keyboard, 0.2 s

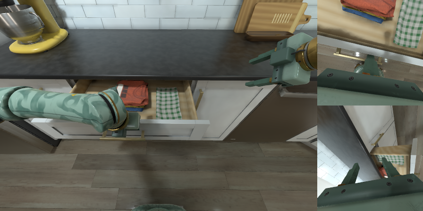R 304 228 330, -23 76 61, -21 57 -79, 66. L -113 396 226, 0 94 34, 100 0 0, 0. Base. Head 0 50. Camera 505, 0 77 64, 100 0 0

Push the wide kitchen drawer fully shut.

L> a5 w25 i4
